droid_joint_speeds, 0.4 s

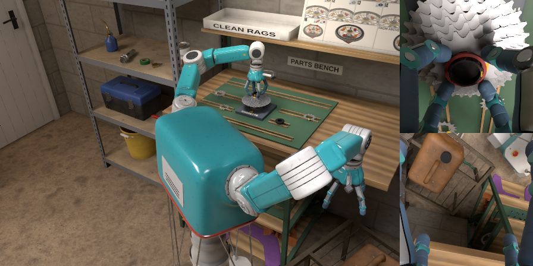R joints 21 140 -7 127 -42 73 115, 294 -383 1002, 0 0 -100, 0 100 0, 126, tips 0 -73 123, 72 0 123, 0 72 123, -72 0 123. L joints 89 80 -67 95 -76 99 -71, 476 382 968, -1 0 -100, -30 -96 0, 41, tips 0 28 123, 28 0 123, 0 -27 123, -27 0 123. Torso joints 326. Base. Camera -417 -983 1824, 33 77 -55, 90 -44 -7

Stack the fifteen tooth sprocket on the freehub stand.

[0.00, 0.00, 0.00, 0.00, 0.00, 0.00, 0.00, 0.00, 0.000, 0.000, 0.000, 0.000, 0.000, 0.000, 0.000, 0.000, 0.000, 0.000, 0.000, 0.000, 0.05, -0.01, 0.02, -0.04, 0.02, 0.07, -0.01, 0.61, 0.000, 0.006, 0.000, 0.004, 0.000, 0.000, 0.000, -0.007, 0.000, -0.006, 0.000, 0.000, 0.000, 0.000, 0.000, 0.000]
